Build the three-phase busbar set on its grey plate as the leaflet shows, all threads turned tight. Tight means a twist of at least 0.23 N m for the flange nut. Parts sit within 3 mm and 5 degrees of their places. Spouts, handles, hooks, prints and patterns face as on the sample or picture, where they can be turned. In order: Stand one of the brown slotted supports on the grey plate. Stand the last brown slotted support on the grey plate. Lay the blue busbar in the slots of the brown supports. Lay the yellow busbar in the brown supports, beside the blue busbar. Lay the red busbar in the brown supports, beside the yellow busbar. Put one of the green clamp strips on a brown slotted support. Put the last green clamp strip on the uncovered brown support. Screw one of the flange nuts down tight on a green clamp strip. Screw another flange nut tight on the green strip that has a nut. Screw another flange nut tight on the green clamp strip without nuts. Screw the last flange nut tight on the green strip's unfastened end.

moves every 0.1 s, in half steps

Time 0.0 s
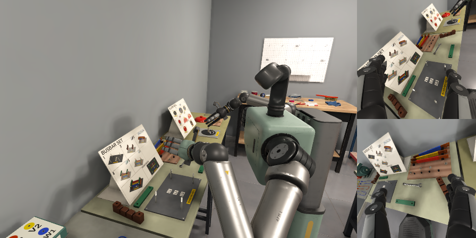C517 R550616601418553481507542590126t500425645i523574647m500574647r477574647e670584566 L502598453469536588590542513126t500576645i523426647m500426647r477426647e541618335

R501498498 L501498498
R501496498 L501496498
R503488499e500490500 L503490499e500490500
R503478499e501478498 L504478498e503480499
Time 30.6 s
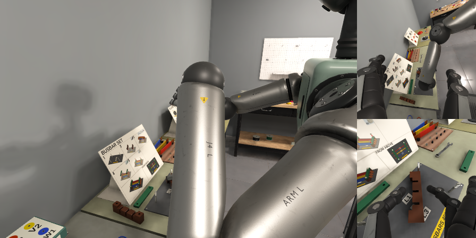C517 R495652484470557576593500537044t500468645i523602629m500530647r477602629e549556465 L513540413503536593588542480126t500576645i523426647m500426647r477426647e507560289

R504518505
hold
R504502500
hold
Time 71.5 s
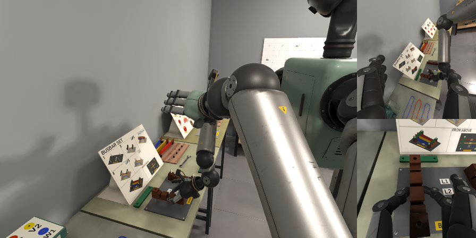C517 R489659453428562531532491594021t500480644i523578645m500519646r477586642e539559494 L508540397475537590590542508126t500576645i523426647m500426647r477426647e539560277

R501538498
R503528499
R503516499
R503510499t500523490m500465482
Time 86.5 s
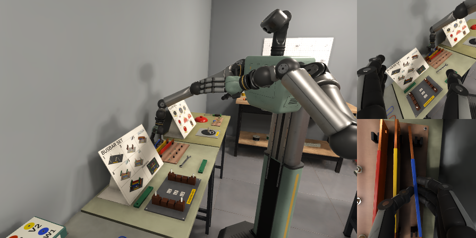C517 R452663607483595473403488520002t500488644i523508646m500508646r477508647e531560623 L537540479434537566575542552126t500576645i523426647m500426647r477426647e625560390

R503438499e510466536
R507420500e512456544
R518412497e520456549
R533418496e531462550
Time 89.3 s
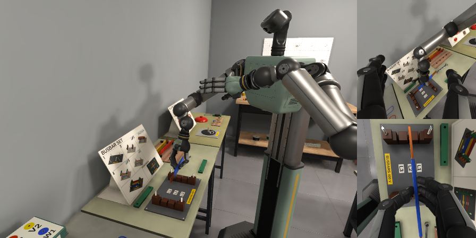C517 R497641491480595476405488530002t500488644i523508646m500508646r477508647e524573584 L538540478434537566574542552126t500576645i523426647m500426647r477426647e625560390

R522510402500504500500
R521514411
R518522432501502503500
R513530454499502502500e525522452
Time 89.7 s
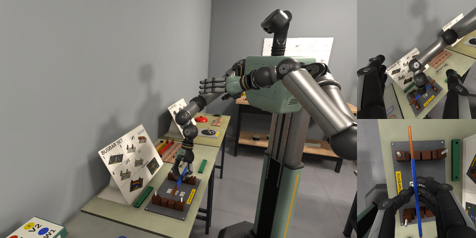C517 R500646472479595476406487532002t500488644i523508646m500508646r477508647e527576565 L538540478434536566574542552126t500576645i523426647m500426647r477426647e625560390

R508538479e532534477
R504540498e529532494
R501530505e522522499
R502518504e514514499
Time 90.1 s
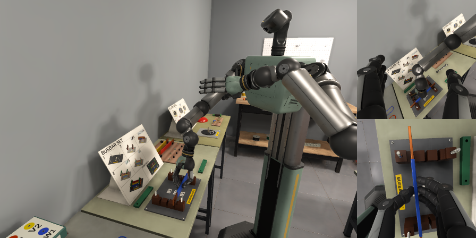C517 R501654471479595476406488533002t500488644i523508646m500508646r477508647e533582562 L538540478434537566575542552126t500576645i523426647m500426647r477426647e625560390

hold
hold
hold
hold
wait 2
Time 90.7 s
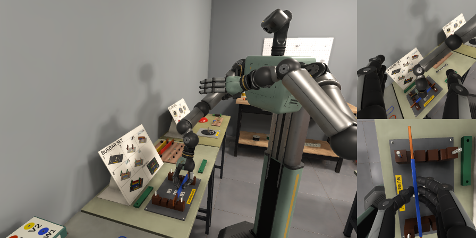C517 R501655471479595476406488533002t500488644i523508646m500508646r477508647e534583563 L538540478434536566575542552126t500576645i523426647m500426647r477426647e625560390

R502496504
R501496505
R500496507
R501496505
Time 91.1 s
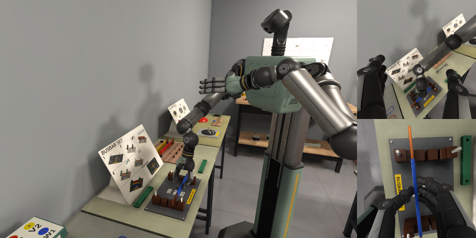C517 R501655471479595476406488533002t500488644i523508646m500508646r477508647e534583563 L538540478434536566575542552126t500576645i523426647m500426647r477426647e625560390

hold
hold
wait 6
R501498503503502499500
R498504503505502499500
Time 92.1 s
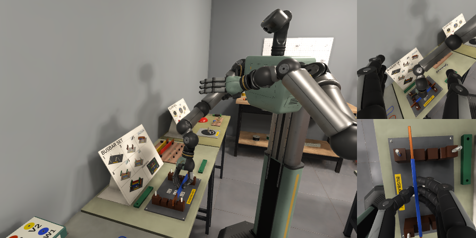C517 R501655471479595477406488533002t500488644i523508646m500508646r477508647e534583563 L538540478434536566575542552126t500576645i523426647m500426647r477426647e625560390

R498506503507502500500e508504482
R500506504504502500500
R502506504
R502504504e506506497
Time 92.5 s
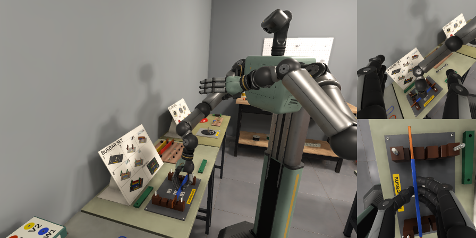C517 R500657471479596480407487534002t500488644i523508646m500508646r477508647e535584560 L538540478434536566574542552126t500576645i523426647m500426647r477426647e625560390

R502506504
R502506504
R501504503
Rr500488494
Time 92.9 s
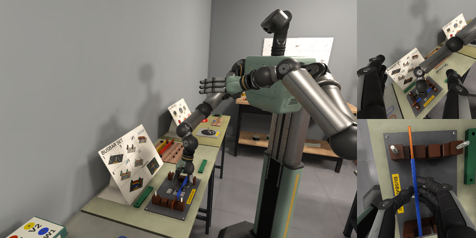C517 R500659471479596480407487534002t500488644i523508646m500508646r477508647e536585560 L538540478434536566575542552126t500576645i523426647m500426647r477426647e625560390

hold
hold
R501502503
R501510503
R502510504
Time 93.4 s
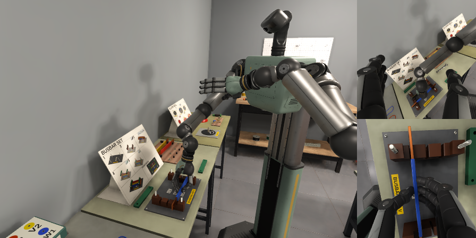C517 R500661471479596480407487534002t500488644i523508646m500508646r477508646e536586560 L538540478434536566574542552126t500576645i523426647m500426647r477426647e625560390

R501504503
hold
hold
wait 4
R502498501
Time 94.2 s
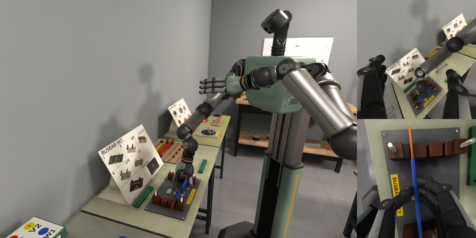C517 R500662471479596480407487534002t500488644i523508646m500508646r477508646e537586560 L538540478434536566575542552126t500576645i523426647m500426647r477426647e625560390

hold
R502498504
R502500504t500510496i500495498m500495498r500494497
R502498504t500500499i500499500m500499500r500499500
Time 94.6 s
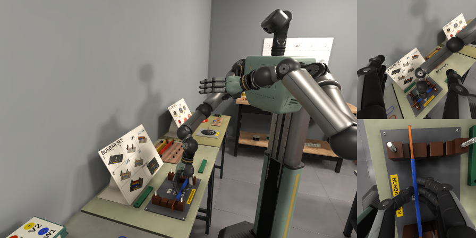C517 R500662471479596480407487534003t500488645i523508646m500508647r477508646e537586560 L538540478434536566575542552126t500576645i523426647m500426647r477426647e625560390

R501498503t500499500i500501500m500501500r500501500
hold
Rt500500499i500501500m500501500r500501500
Rt500499500i500501500m500501500r500501500
Rt500497500i500504500m500503500r500504500
R502498504t500497500i500503500r500503500
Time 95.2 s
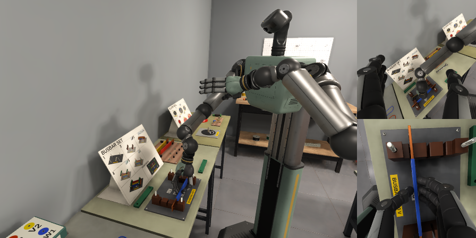C517 R500662471479596480407487534007t500485645i523511647m500510647r477510647e537586560 L538540478434536566575542552126t500576645i523426647m500426647r477426647e625560390

hold
R502484504t500499500i500502500m500503500r500503500
R501462503t500501500
R502444501t500501500e508506493
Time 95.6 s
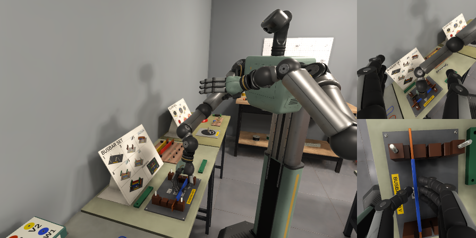C517 R500659471479596480407487534013t500483645i523514647m500514647r477514647e536586560 L538540478434536566575542552126t500576645i523426647m500426647r477426647e625560390

R502436501i500501500e521516487
R502442513t500499500i500502500m500501500r500501500e525518489
R496452530m500501500e515512502
R490466557i500501500e502508524
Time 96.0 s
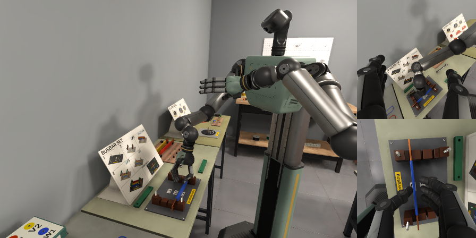C517 R500647474479596479407487534014t500483645i523515647m500515647r477515647e541589560 L538540478434536566574542552126t500576645i523426647m500426647r477426647e625560390

R484474581e471488559
R480482599e445466591
R478488610501498498500e450460603
R480494611e462462605
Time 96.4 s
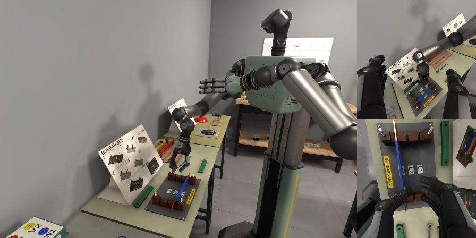C517 R496643494479596480407486533015t500483645i523515647m500515647r477515647e533585578 L538540478434536566575542552126t500576645i523426647m500426647r477426647e625560390

R480498606e470456605
R478498607e477450604
R477498609e494458598
R476498606
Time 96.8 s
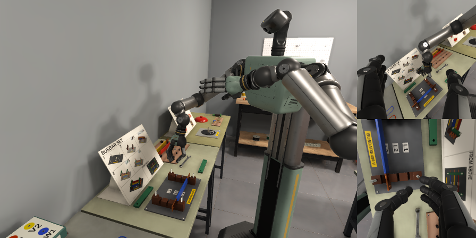C517 R491643517479596480407487533015t500483645i523515647m500515647r477515647e529576601 L538540478434536566575542552126t500576645i523426647m500426647r477426647e625560390

R474500605
R471500606501500498500
R470498605
R470498605
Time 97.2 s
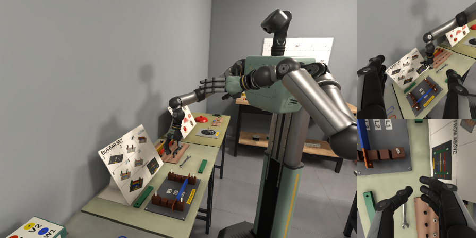C517 R485643539480596480406487533015t500483645i523515647m500515647r477515647e534570618 L538540479434536566575542552126t500576645i523426647m500426647r477426647e625560390

R468498604
R465498605500498500500
R463498604
R464498602
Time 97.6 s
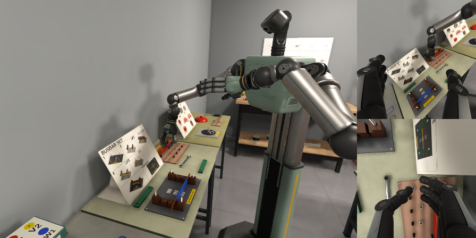C517 R477643561481596480406487532015t500483645i523515647m500515647r477515647e539563631 L538540479434537566575542552126t500576645i523426647m500426647r477426647e625560390

R464500602
R464500599
R464502599
R466506596
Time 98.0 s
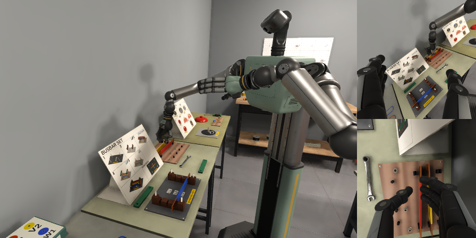C517 R469643584481596480406488531015t500483645i523515647m500515647r477515647e542557638 L538540479434537566575542552126t500576645i523426647m500426647r477426647e625560390

R468508588
R474512570
R482516552
R493518528
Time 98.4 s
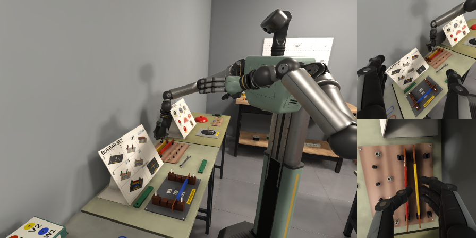C517 R462646599481596480406488531015t500483645i523515647m500515647r477515647e543556639 L538540479434537566575542552126t500576645i523426647m500426647r477426647e625560390

R498516511502500501500
R502510501
hold
hold
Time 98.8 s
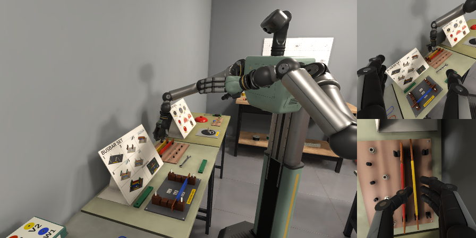C517 R461649601481596480406488531015t500483645i523515647m500515647r477515647e542557638 L538540479434537566575542552126t500576645i523426647m500426647r477426647e625560390

hold
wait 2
R505498496
hold
hold
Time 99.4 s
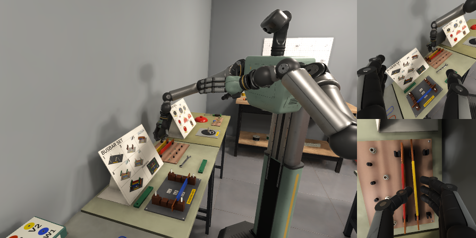C517 R462649601481596481406488531015t500483645i523515647m500515647r477515647e542557638 L538540479434537566575542552126t500576645i523426647m500426647r477426647e625560390

hold
R502514497500498500500
R501532494
R501544494
R502546497
